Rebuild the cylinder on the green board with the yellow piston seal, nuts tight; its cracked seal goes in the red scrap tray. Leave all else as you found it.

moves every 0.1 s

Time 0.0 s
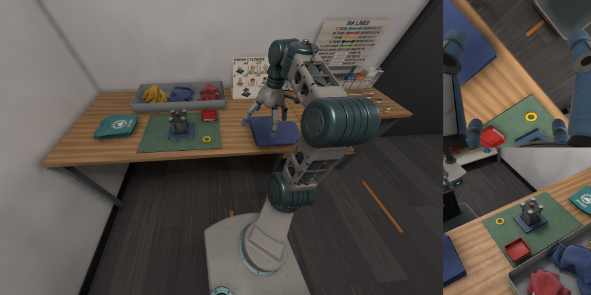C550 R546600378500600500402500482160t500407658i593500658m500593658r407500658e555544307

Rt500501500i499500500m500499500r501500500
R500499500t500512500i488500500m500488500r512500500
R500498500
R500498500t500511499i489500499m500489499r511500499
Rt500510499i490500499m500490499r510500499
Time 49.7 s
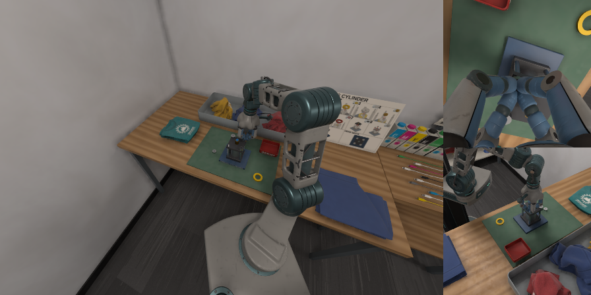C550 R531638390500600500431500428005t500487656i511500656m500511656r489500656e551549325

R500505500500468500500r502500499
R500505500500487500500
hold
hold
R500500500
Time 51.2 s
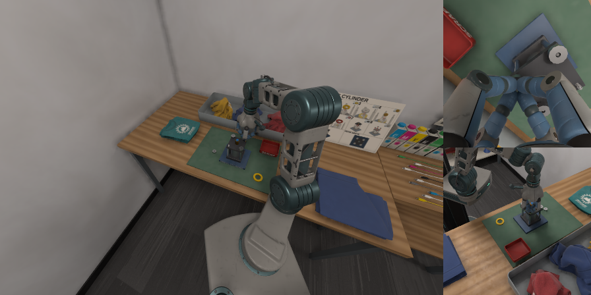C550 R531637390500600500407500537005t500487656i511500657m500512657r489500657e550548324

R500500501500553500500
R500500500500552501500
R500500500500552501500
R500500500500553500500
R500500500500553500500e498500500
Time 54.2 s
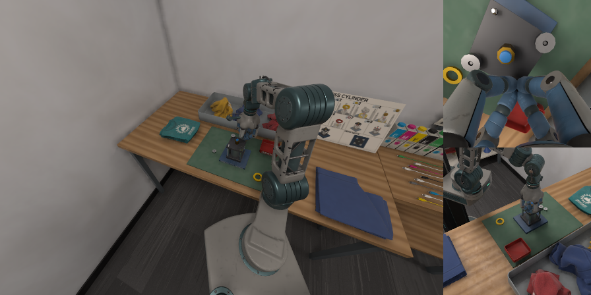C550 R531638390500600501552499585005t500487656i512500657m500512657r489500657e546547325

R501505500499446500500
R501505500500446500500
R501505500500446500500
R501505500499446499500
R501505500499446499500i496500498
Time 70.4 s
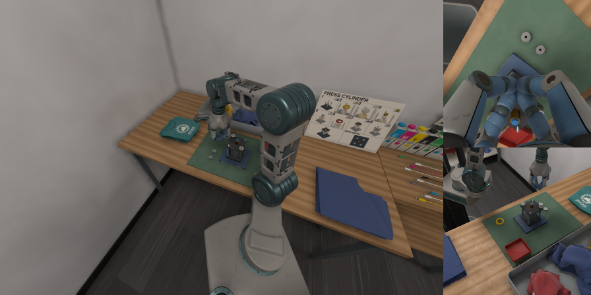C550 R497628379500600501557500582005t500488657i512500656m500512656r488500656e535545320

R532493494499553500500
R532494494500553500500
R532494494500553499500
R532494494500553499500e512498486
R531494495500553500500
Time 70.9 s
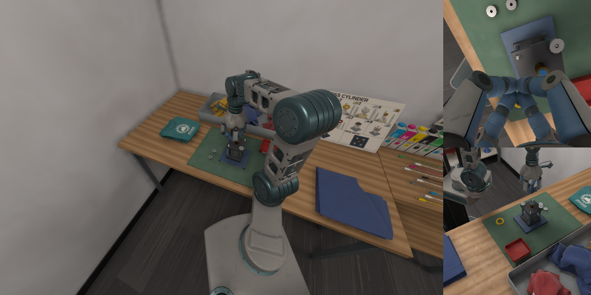C550 R514625376500600500600500498005t500488657i512500656m500512656r488500656e543544311

R529494495500553500500
R525495495499550500500
R514497497499531500500
R505499499500512499500
R500500500500502499500
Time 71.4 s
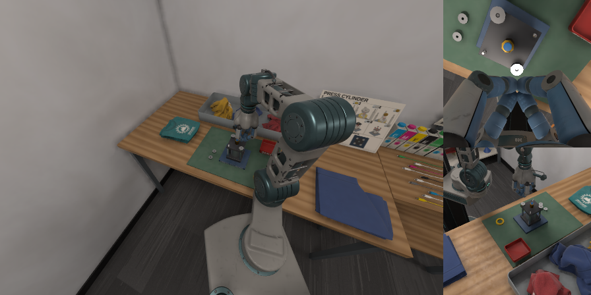C550 R524623374500600500576500435005t500488657i512500656m500512656r488500656e544544306

hold
hold
R501512500
R500525500
R500530500
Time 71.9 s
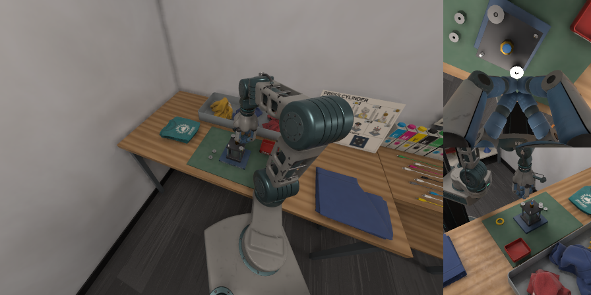C550 R524628374500600500576500436005t500488657i512500656m500512656r488500656e544544307

R500528500
R500521500
R500514500
R500510500
R500508500501496500500
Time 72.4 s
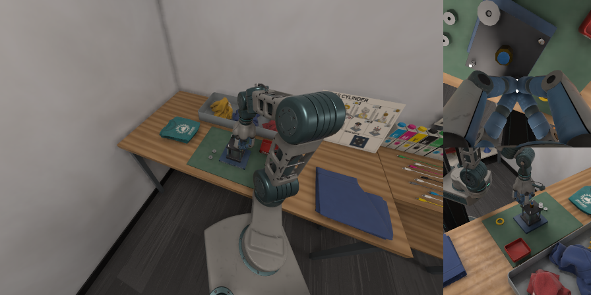C550 R524639374500600500576500436005t500488657i512500656m500512656r488500656e542544311

R500505500500478500500
R500504500500459500500e509501504
R501504500500449500500t500503498i495500497m500495498r505500498
R501504500500447500500t500508496i488500494m500489494r511500494
R501504500500447500500t500511494i484500491m500485491r516500491
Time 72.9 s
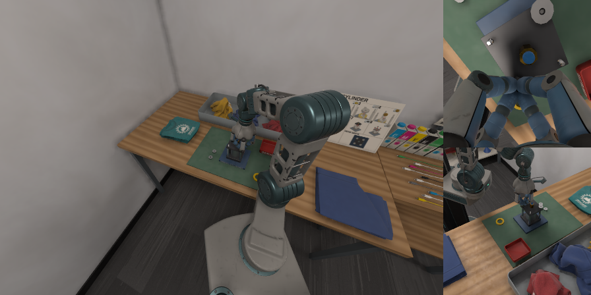C550 R524639374501600500600499499004t500488657i511500656m500511656r489500656e546544312

R501504500499446500500
R502504500499446500500m500486492
R502504500499447500500r514500492
R502504500500447500500
R502504500500447500500
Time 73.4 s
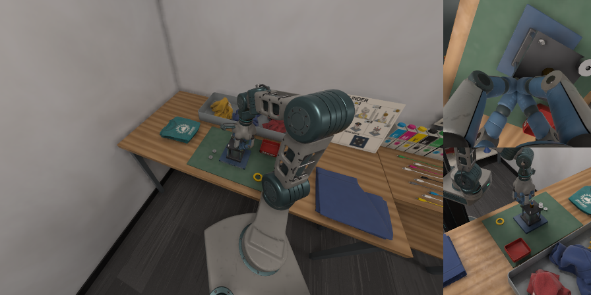C550 R524639374500600500564500577003t500489656i511500656m500510655r490500655e549544313

R503504501500447499500
R502504501500447499500
R502504501500447499500
R502504502499447500500
R502504502499447499500t500509495i487500493m500488493r512500493
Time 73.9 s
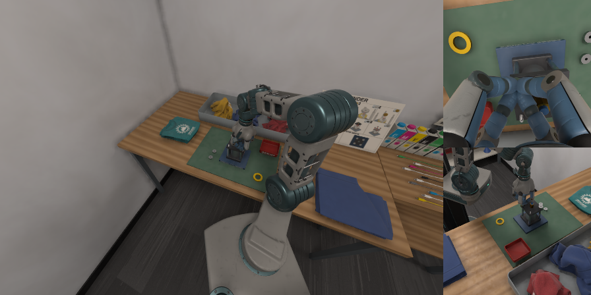C550 R524639374500600500472500596003t500489656i511500656m500510655r490500655e550544314

R502504502500447499500t500505497i493500496m500494497r506500497
R502504502501447500500t500503499i495500498m500497499r504500499
R502504502500447500500
R501504502500446500500
R500504502500446499500t500504498m500496498r504500498
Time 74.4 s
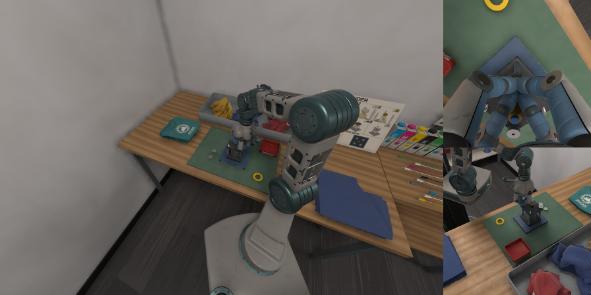C550 R525639374500600500402500522003t500488657i511500656m500511656r490500656e552545314

R500504502501447500500t500501499i498500499m500500501r500500501
R500504502500447500500t500499501i501500501m500502502r497500502
R500504501500446500500
R500505501500446499500
R500505500500447499500
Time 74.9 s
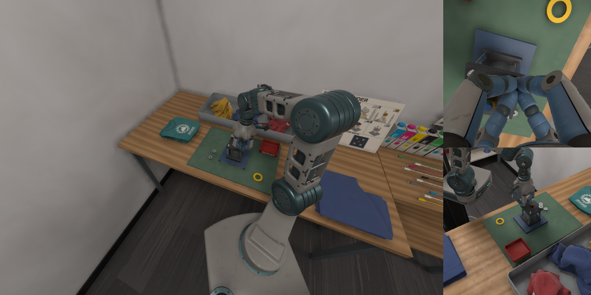C550 R525639374500600500421500438005t500487658i513500657m500511656r490500656e553545314

R500505500500450500500
R500505500500468500500m500502502e504503502
hold
hold
hold
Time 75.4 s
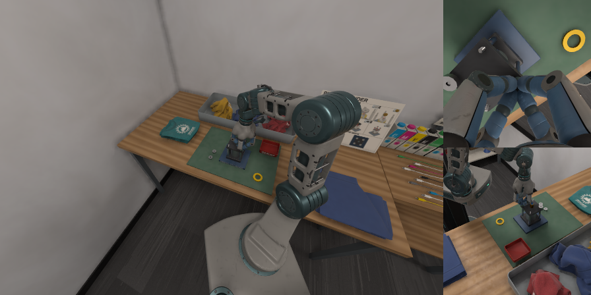C550 R524639374500600500467500406005t500487658i513500658m500511656r489500656e554546314

R500500500m500503503
R500495500500503500500
R500495500500521500500m500502501
R500497499500541500500m500499499
R500499500500551500500
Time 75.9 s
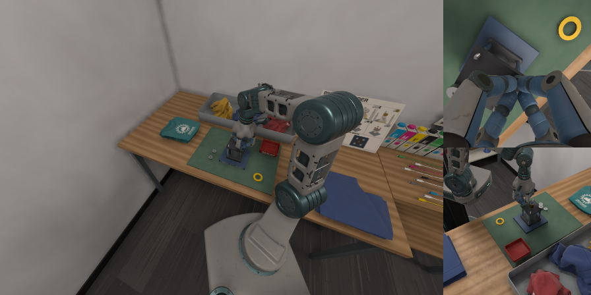C550 R525637374500600500440500420008t500487658i513500658m500514658r487500657e554546313

R500500500500553500500
R500500500500553500500
R500500500499552500500
R500500500499552500500
R500500500500553500500
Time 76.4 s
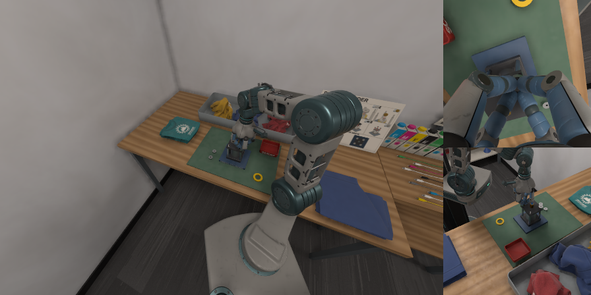C550 R525637374500600500400500504007t500487658i513500658m500513658r487500657e553545313

R500500500500553500500
R500500500500553500500
R500500500500553500500
R500500500500553500500
R500500500500553500500e499501501
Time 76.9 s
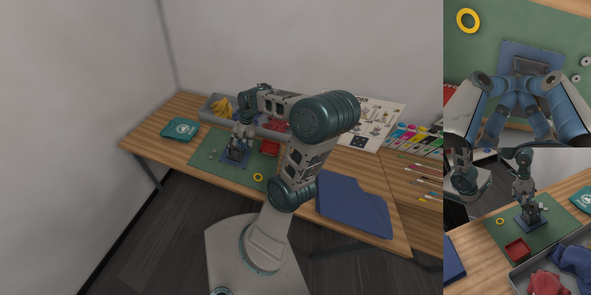C550 R525637374500600500448500586007t500487658i513500658m500513658r487500657e551544312

R500500500500552500500
R500500500500552500500
R499500500500553501500
R500500500500553501500
R501500500500553500500
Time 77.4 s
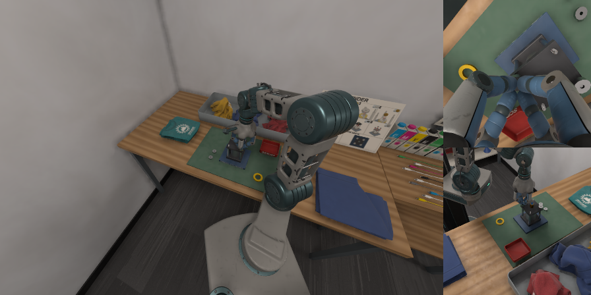C550 R525637374500600500533500595007t500487658i513500658m500513658r487500657e550544312

R500500500500553500500
R499500500500553500500
R500500500500552500500
R501500500500552500500e497500500
R500500500500553500500
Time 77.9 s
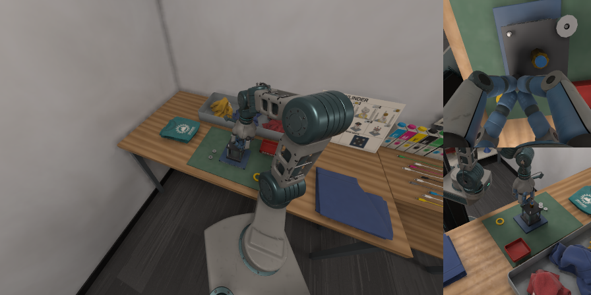C550 R525637374500600500597500526007t500487658i513500658m500513658r487500657e547544311

R500500500500553500500
R499500500500553500500
R500501500500549500500
R500505500500531500500
R500509500500508500500
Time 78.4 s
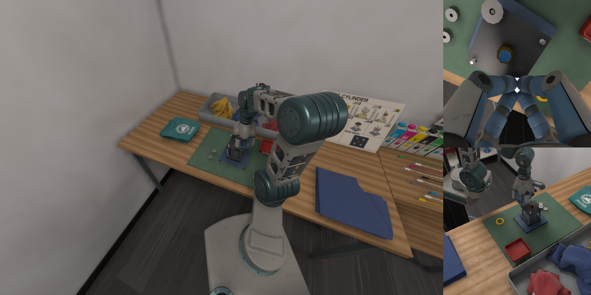C550 R524638374500600500577500437007t500487658i513500658m500513658r487500657e543544310

R500507500500480500500
R501504500500458500500
R501504500500448500500
R501504500500446500500t500501499
R501504500500446500500e509501504
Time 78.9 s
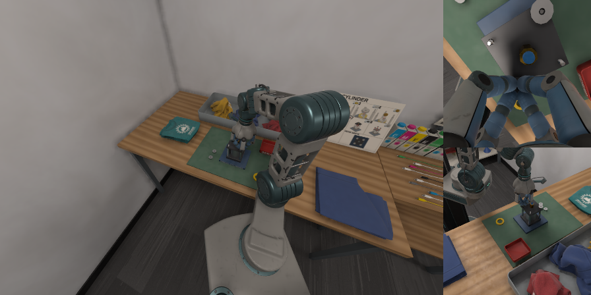C550 R524639374500600500600500499007t500487658i513500658m500513657r487500657e545544312

R501504500500446500500i499500500e509501504
R502504501500446500500e507501504
R501504501500446500500e506501503
R501504501500446500500
R501504501500446500500
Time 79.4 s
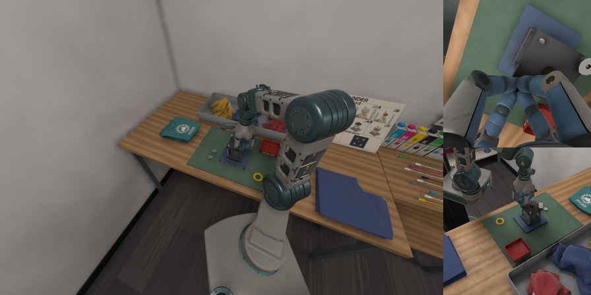C550 R524639374500600500564500576006t500487657i513500658m500512657r488500657e549544313

R501504501500447500500
R501504501500446500500
R501504501500446499500t500502500
R501504501500446499500
R501504501500446500500
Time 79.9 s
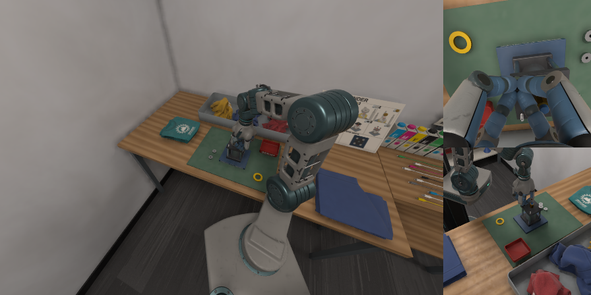C550 R524639374500600500464500593006t500487658i513500658m500512657r488500657e551545313

R501504501500446500500i498500499
R501504501500446499500
R500504501500446499500t500501499
R500504501500446500500
R500504501500446500500
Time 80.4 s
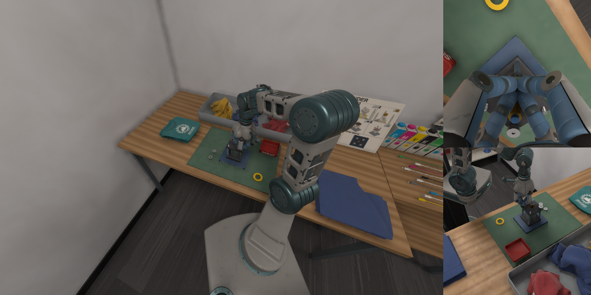C550 R524639374500600500402500522006t500488657i513500658m500512657r488500657e552545314

R500504501500446500500
R500504501500446500500r499500501
R500504501500446500500
R500504501500446499500t500501500
R500504501500446500500
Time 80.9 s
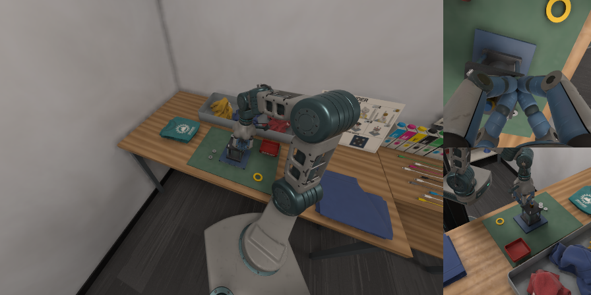C550 R524639374500600500427500431006t500488657i513500657m500513657r488500657e553545314

R500504500500450500500
R501504500501468500500
R500505500500487500500
hold
hold
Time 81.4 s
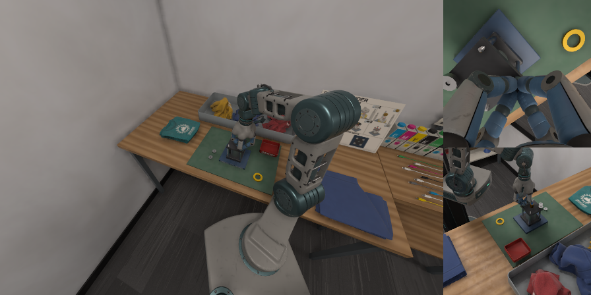C550 R524639374500600500467500406006t500488657i513500657m500513657r488500657e553546314

R500499500
R501494500500503500500
R500494500500521500500t500500499i499500500
R500496500500541500500t500500499i499500500e502500499
R500499501500551499500t500499500i500500501r500500499
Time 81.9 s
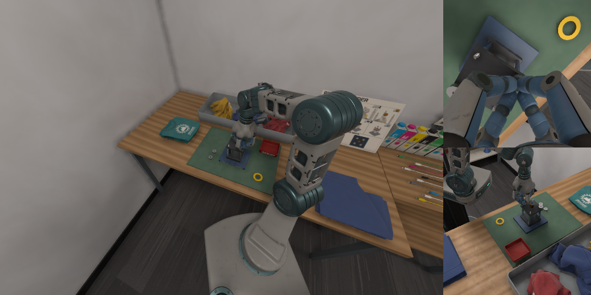C550 R524637374500600500440500420007t500487657i512500658m500513658r487500658e554545313

R501500500500553500500t500500501i500500499
R499501500500553500500i500500499
R499500500500552500500t500501500
R500500500500552500500
R501500500500553500500r501500500
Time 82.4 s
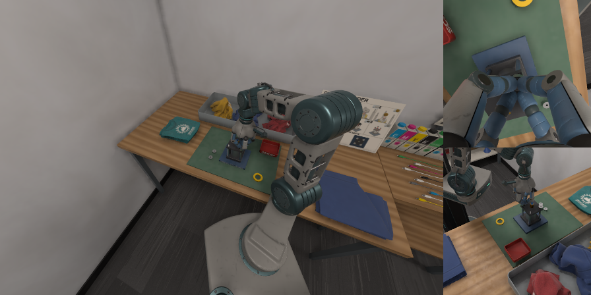C550 R524637374500600500400500504007t500487658i513500657m500513658r487500657e553545313

R500500500500553500500
R500500500500553500500
R500500500500553500500
R500500500500553500500e500500501
R500500500500553500500
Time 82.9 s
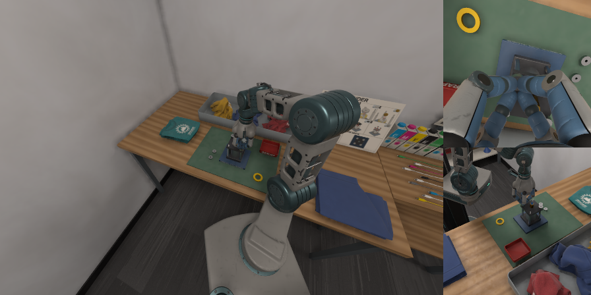C550 R525637374501600500448500586007t500487658i513500657m500513658r487500658e552545312

R500500500500552501500
R500500500500552501500
R500500500500553500500
R501500500500553500500
R500500500500553500500
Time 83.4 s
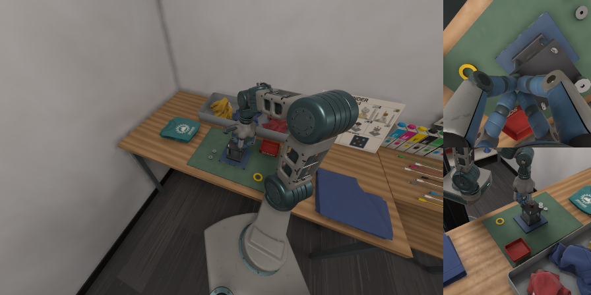C550 R525637374500600500542500591007t500487658i513500657m500513658r487500658e550544312

R499500500500553500500
R500500500500553500500
R500500500500552500500
R500500500500552500500
R500500500500553500500e496500498
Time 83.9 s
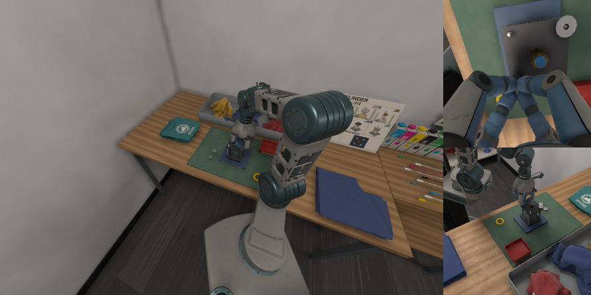C550 R525637374500600500599500517007t500487658i513500657m500513658r487500658e546544311

R500500500500553500500
R500500500500553500500
R500501500500549500500
R500506500500531500500
R500509500500508500500
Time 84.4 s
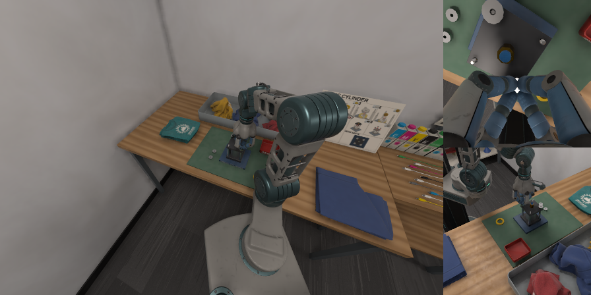C550 R525638374500600500577500437007t500487658i513500657m500513658r487500658e543544310

R500507500500480499500
R500505500500458499500
R501505500500448500500r499500501
R502505501500446500500e511501503
R502505501500446500500r498500502
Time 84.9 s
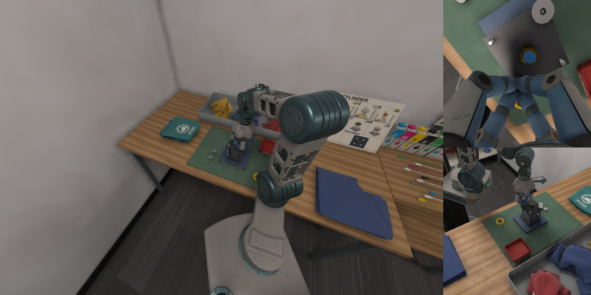C550 R524638374500600500600500499007t500487658i513500657m500513658r488500656e546544312

R502505501500446500500
R502505501500446500500
R501505501501446500500
R501505501500446500500r497500503
R501505502500446500500
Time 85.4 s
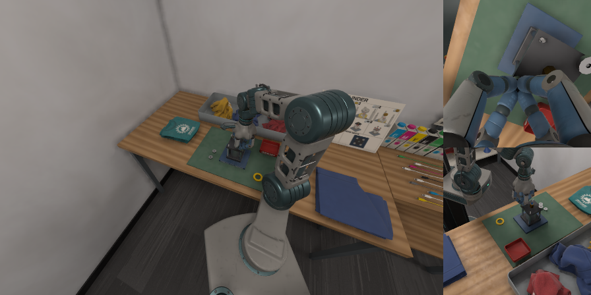C550 R524638374500600500557500582007t500487658i513500657m500513658r489500656e549544313

R501505502500446500500i499500500r496500503
R500505501500446501500
R500505501500446501500r495500503
R499505501500446500500i498500500
R499505501500446500500r494500504
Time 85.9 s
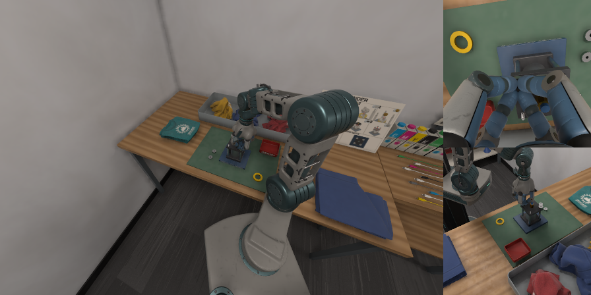C550 R524638374500600500464500593007t500487658i513500658m500513658r489500657e550544313

R500505501499446500500
R500505501499445500500r493500504
R499505501500445500500i498500499
R499506500500446500500
R500506500499446500500i497500499r492500504
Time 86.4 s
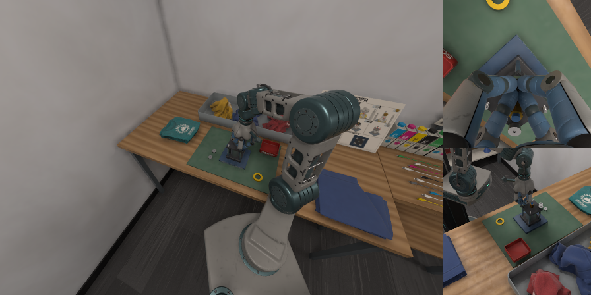C550 R524638374500600501403500522007t500487658i513500658m500513658r490500657e552545313

R500506500499446500500r491500504
R500506500499446500500
R500506500499446500500
R500506500499445499500i497500498r490500504
R500506499500445499500
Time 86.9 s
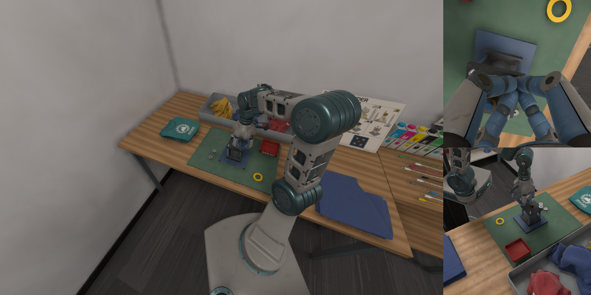C550 R524638374500600500427500431007t500487658i513500658m500514658r489500657e553545314

R500504499500450500500
R500499500499468500500
R500493500499487499500i499500499r490500504
R499493500i501500500r495500502
Rr504500498
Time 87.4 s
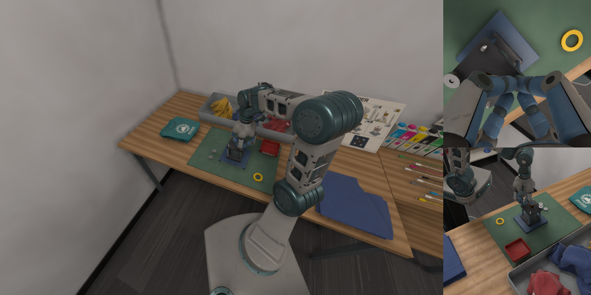C550 R525636374500600500467500406007t500487658i512500657m500513658r480500660e554545313

Rr507500497
hold
hold
R500500500500521500500t500488500i511500500m500511500r490500500
R500500500500543500500i512500500m500512500r489500500e502501500
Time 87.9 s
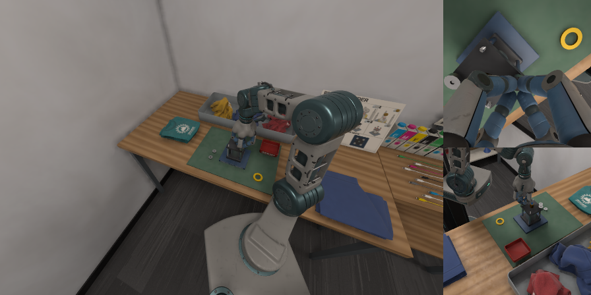C550 R524636374500600500457500410010t500485658i515500657m500514658r485500658e553545313

R500500500500552500500
R501500499500553500500t500496500
R500500500500553500500
R499500500500553500500
R500500500500553500500
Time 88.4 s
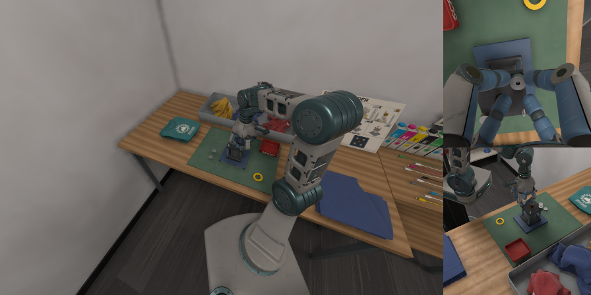C550 R524636374500600500401500485031t500475658i525500657m500525658r475500658e553545313

R500501500500552500500
R500500500500552500500
R500500500500553500500
R500500500500553500500
R500500500500553501500
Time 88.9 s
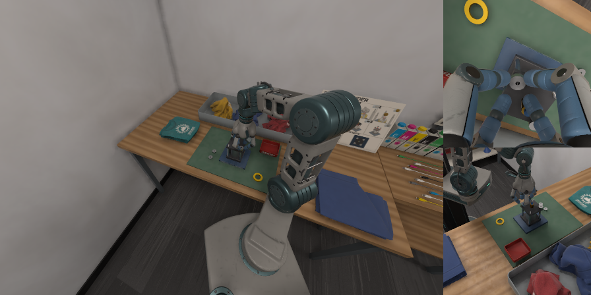C550 R524636374501600500432500574031t500475658i525500657m500525658r475500658e551544312

R500500500500553501500e500499500
R500500500500552500500
R500500500500552500500
R500500500500553500500
R500500500500553500500
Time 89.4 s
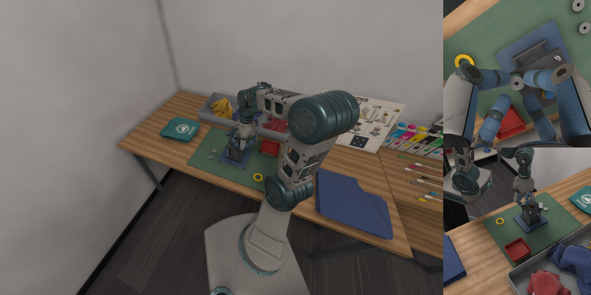C550 R525636374500600500523500597031t500475658i525500657m500525658r475500658e550544312

R500500500500552500500
R500500500500552500500
R500500500500553500500e498500499
R500500500500553500500
R501500500500553500500
